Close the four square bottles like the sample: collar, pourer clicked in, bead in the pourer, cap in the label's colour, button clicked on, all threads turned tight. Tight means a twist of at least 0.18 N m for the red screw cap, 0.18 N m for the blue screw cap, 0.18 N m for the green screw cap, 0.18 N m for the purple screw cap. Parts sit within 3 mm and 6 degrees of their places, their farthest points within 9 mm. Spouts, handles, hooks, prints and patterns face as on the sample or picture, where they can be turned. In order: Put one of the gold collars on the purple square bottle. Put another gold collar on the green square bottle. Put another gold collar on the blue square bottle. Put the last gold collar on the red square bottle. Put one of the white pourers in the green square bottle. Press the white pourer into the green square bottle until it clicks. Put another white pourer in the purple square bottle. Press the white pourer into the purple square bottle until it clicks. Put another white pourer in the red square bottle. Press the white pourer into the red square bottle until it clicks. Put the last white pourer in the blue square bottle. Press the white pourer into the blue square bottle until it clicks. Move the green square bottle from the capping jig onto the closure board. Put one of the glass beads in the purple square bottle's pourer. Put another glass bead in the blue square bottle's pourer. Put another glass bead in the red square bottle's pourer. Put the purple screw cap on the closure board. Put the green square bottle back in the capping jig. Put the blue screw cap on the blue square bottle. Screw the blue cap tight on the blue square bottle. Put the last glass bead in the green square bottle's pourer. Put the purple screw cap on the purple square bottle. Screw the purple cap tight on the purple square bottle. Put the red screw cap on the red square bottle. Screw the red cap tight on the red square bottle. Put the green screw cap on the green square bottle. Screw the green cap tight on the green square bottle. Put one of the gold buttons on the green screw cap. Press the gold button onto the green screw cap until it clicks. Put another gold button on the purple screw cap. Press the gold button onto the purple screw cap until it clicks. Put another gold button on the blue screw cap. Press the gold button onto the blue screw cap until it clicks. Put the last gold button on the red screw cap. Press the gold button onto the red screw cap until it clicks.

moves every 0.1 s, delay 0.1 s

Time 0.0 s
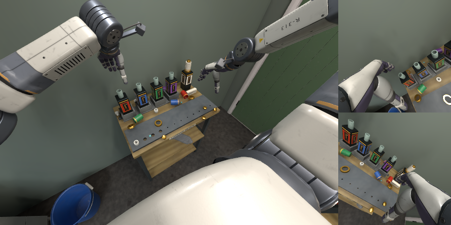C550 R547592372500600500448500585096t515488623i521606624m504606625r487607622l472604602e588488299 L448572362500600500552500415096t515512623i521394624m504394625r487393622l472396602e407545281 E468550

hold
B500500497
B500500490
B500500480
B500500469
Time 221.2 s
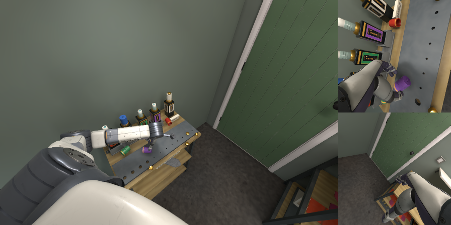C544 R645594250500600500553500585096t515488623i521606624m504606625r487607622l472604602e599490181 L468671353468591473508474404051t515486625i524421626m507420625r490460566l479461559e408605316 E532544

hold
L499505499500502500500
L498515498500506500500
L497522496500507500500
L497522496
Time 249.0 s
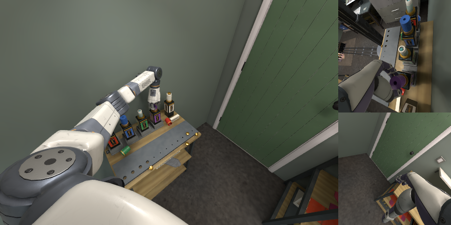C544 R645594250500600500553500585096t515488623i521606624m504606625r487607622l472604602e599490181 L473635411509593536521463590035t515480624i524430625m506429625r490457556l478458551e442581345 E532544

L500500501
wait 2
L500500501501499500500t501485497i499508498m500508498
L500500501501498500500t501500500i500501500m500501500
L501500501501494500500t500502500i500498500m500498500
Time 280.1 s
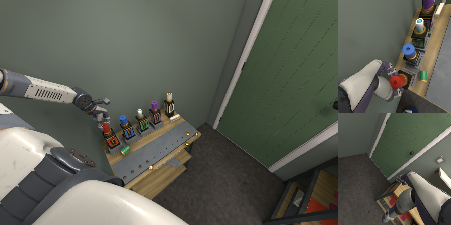C544 R645594250500600500553500585096t515488623i521606624m504606625r487607622l472604602e599490181 L406634361498593463496463407035t515478624i524428625m506428626r490458556l478458551e384522301 E532544

L503501499500551500500
L504501499500553500500
L504501498499555500500
L503501497499557501500
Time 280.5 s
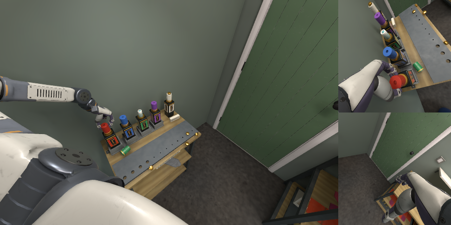C544 R645594250500600500553500585096t515488623i521606624m504606625r487607622l472604602e599490181 L407634361474593474435463433035t515478624i524428625m506428626r490458556l478458551e380530299 E532544

L502501496499559501500
L501501496500560500500
L501501496500561500500
L499501496500560501500
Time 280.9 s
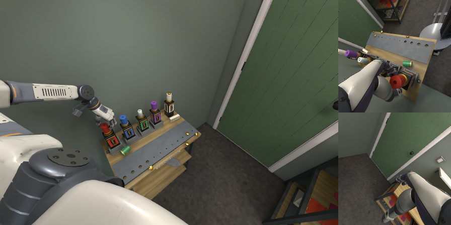C544 R645594250500600500553500585096t515488623i521606624m504606625r487607622l472604602e599490181 L407634361463593502407463504035t515478624i524428625m506428626r490458556l478458551e378537300 E532544

L499501496500559501500
L498501496500560501500
L497501497500560501500
L496501498500560501500
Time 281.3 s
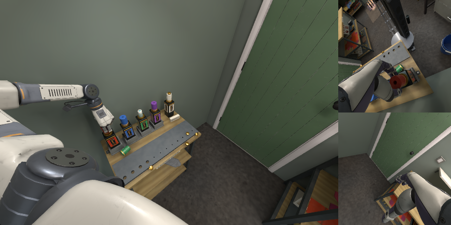C544 R645594250500600500553500585096t515488623i521606624m504606625r487607622l472604602e599490181 L407634360477593530442463572035t515478624i524428625m507428626r490458556l478458551e378541302 E532544

L496501499500560501500
L496501499500553501500
L497501500501544500500
L498500500501527500500
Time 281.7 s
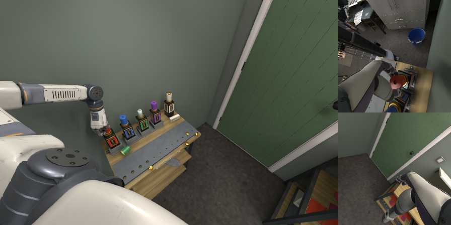C544 R645594250500600500553500585096t515488623i521606624m504606625r487607622l472604602e599490181 L407634360505593537511463592035t515478624i524428625m506428626r490458556l478458551e379542303 E532544

L499500500501511501500
hold
L500501501500500500500
hold
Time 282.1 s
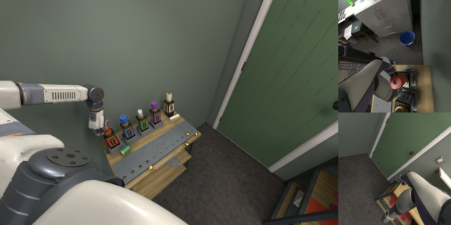C544 R645594250500600500553500585096t515488623i521606624m504606625r487607622l472604602e599490181 L407634360511593536527463589035t515478624i524428625m507428626r490458556l478458551e379541302 E532544

Lt504470490m499516494r500499499
Lt505473492i498514497m499515495
Lt503484496i499508498m500509497
L500500500501499500500t500497500i500501500m500502500r500501500
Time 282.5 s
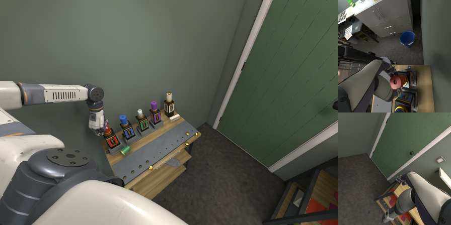C544 R645594250500600500553500585096t515488623i521606624m504606625r487607622l472604602e599490181 L407634360511593535527463589035t514478624i524428625m506428626r490457556l478458551e379541303 E532544

L500500500501497500500t499501500i500498500m500498500
L500500500501493500500t499503500i500497500m500496500
L501500501500485500500t500506500i500494500m500493500r500500502l500501501
L502500501500474500500i500494500r500499504
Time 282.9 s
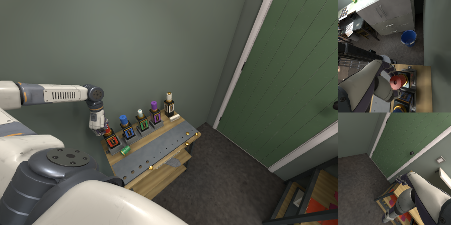C544 R645594250500600500553500585096t515488623i521606624m504606625r487607622l472604602e599490181 L407634360508593537521463590041t514481624i524425625m506425626r490458556l478458551e379541302 E532544

L503500501500462500500t501503500i500498500m500497500r500501505l500501504
L504500501500452500500t501500500r500501503
L504500502500444500500m500501500r500502504l501501505
L503501503500441500500l501501504
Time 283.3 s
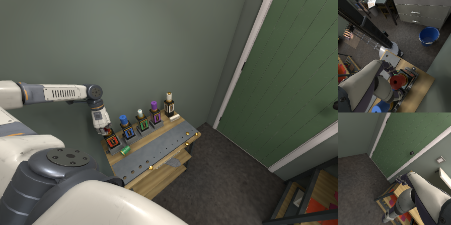C544 R645594250500600500553500585096t515488623i521606624m504606625r487607622l472604602e599490181 L407634360486593535467463587049t515485625i524422625m506421626r490459561l478460555e379542303 E532544

L502500503501441500500r500501503l501501504
L501500503501440500500r500500502l500500502
L500499503500440500500r500500502
L500500504500441499500
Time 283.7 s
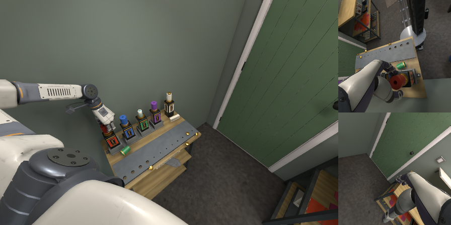C544 R645594250500600500553500585096t515488623i521606624m504606625r487607622l472604602e599490181 L407634361464592513413462532048t515485625i524422625m506422626r490460565l478461559e379540302 E532544

L499500504500442499500r500499501
L498500503500441500500
L498500503500442500500
L498500503501444500500
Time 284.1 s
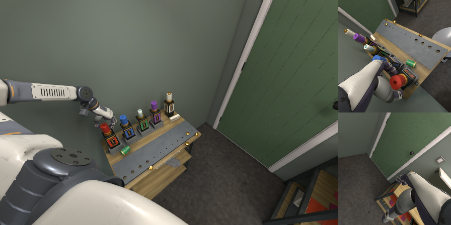C544 R645594250500600500553500585096t515488623i521606624m504606625r487607622l472604602e599490181 L407634361467593482418462456048t515485625i524422625m506422626r490460566l478461559e379535299 E532544

L497500502501446500500
L497499501500448500500
L497500500500449500500
L497500500500450500500
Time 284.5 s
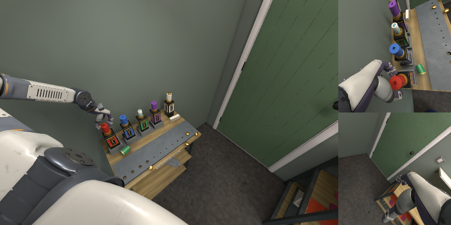C544 R645594250500600500553500585096t515488623i521606624m504606625r487607622l472604602e599490181 L406634361488593464472462412048t515485625i524422625m506422626r490460566l478461559e381527300 E532544

L497500499500450500500
L497499499500450500500
L497500498500448500500
L497500498500446500500
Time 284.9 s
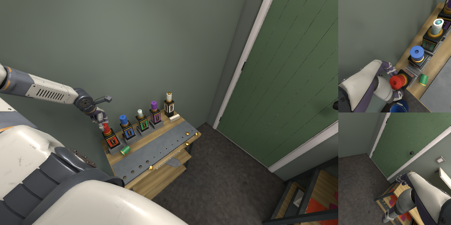C544 R645594250500600500553500585096t515488623i521606624m504606625r487607622l472604602e599490181 L406634361514593465536462415048t515485625i524422625m506422626r490460566l478461559e386520303 E532544

L498500497500442500500
L499500497500441500500
L499501496500441500500
L500501496500441500500
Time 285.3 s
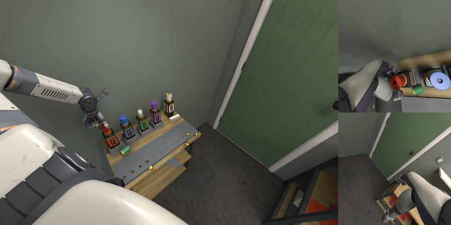C544 R645594250500600500553500585096t515488623i521606624m504606625r487607622l472604602e599490181 L406634360535593487587462468048t515485625i524422625m506422626r490460566l478461559e388520305 E532544

L501500496500441500500
L502500497500443500500
L502500497500450500500
L502500498500460500500
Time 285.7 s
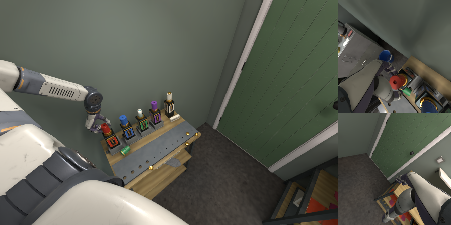C544 R645594250500600500553500585096t515488623i521606624m504606625r487607622l472604602e599490181 L406634360533593517583463542048t515485625i524422625m506422626r490460566l478461559e387524307 E532544

L501500499500478500500
L500500500500492500500
L500500500
hold
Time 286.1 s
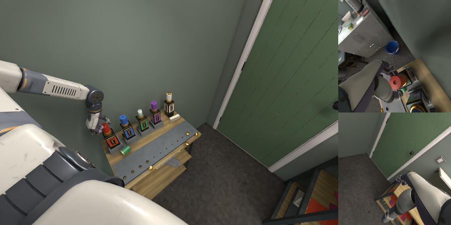C544 R645594250500600500553500585096t515488623i521606624m504606625r487607622l472604602e599490181 L406634360527593526568463563048t515485625i524422625m506422626r490460566l478461559e387525308 E532544

Lt500499500i500502500m500502500
Lt500495500i500505500m500506500
L500500500500501500500i500505500
L500500500500502500500t500495500i500505500m500506500
Lt500495500i500501500m500501500
L500500501500502500500t500495499i499503499m500504498
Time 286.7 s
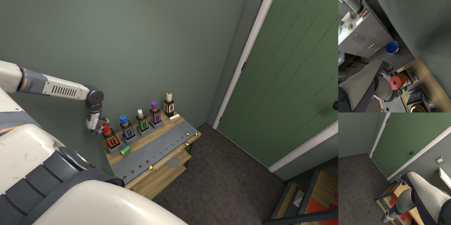C544 R645594250500600500553500585096t515488623i521606624m504606625r487607622l472604602e599490181 L406634360528593525569463563039t515481625i524426626m506427626r490460566l478461559e387525308 E532544

Lt501483496i499509498m500509497r500500498l501500498
L500500500500502500500t502473492i498515497m499515495r500500497
L500500500500502500500t502471491i498516496m499516494r500500497l501500497
L499500501500511500500t502471491i498516496m499517494r500500497
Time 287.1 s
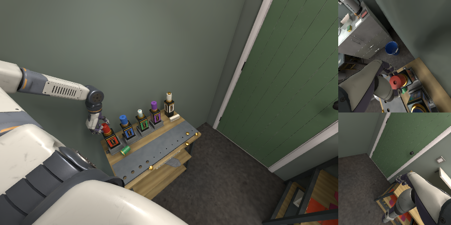C544 R645594250500600500553500585096t515488623i521606624m504606625r487607622l472604602e599490181 L406634360528593524570463561035t515478624i524428625m506428626r490460564l479461558e387525308 E532544

L499500502500525499500m500517494r500500497l500500498
L498500503501540499500r500500497l500500498
L498500504501552499500t502470490r500500497l500499498
L499500504501558500500
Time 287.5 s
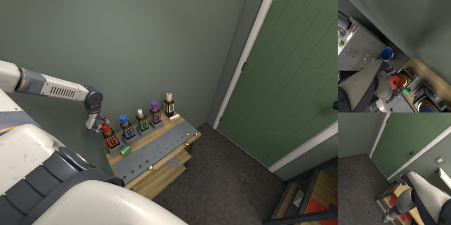C544 R645594250500600500553500585096t515488623i521606624m504606625r487607622l472604602e599490181 L406635360535593514586463535035t515478624i523428625m506428625r490460561l479460555e387524307 E532544

L500500504500560500500r500499497l500499498
L501500504500560500500
L502500505500559499500
L503500504500559499500r499499499l500499499
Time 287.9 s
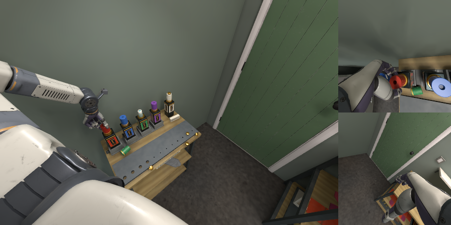C544 R645594250500600500553500585096t515488623i521606624m504606625r487607622l472604602e599490181 L406635360533593484584463460035t515478624i524428625m506428626r490459557l478459552e387521305 E532544

L503501503500557499500
L503501502500554500500
L503501501500551500500r500499499l500500499
L503501501499549500500
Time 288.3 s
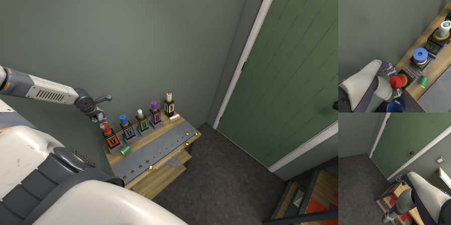C544 R645594250500600500553500585096t515488623i521606624m504606625r487607622l472604602e599490181 L406635361511593465528463412035t515478624i524428625m506428626r490458557l478458552e385521303 E532544

L503500500499549500500
L504500499499550500500
L503501499500551500500
L504501498499553500500
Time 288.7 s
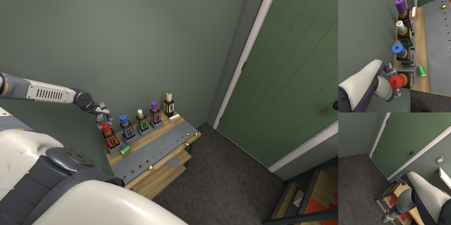C544 R645594250500600500553500585096t515488623i521606624m504606625r487607622l472604602e599490181 L406635361486593466465463414035t515478624i524428625m506428626r490457556l478458551e382527300 E532544

L503500497499555500500
L503500497499558500500
L502501496500560501500
L501501496500561501500
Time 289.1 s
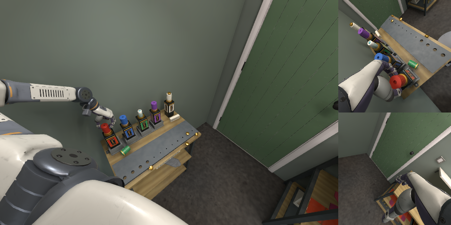C544 R645594250500600500553500585096t515488623i521606624m504606625r487607622l472604602e599490181 L407635361466593485415463463034t515478624i524428625m506428626r490457556l478458551e378535299 E532544

L500500495500560501500
L499500496500561501500
L498500496500560501500
L498500497500560501500
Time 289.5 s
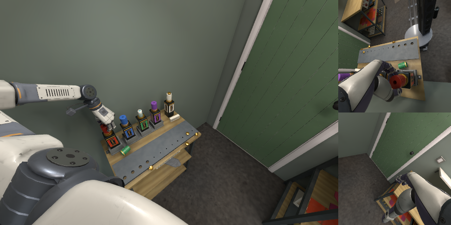C544 R645594250500600500553500585096t515488623i521606624m504606625r487607622l472604602e599490181 L407635360467593517417463541034t515478624i524428625m506428625r490457556l478458551e378540301 E532544

L498500498500557501500
L497500499500549501500
L497501499500539501500
L498500500501530500500
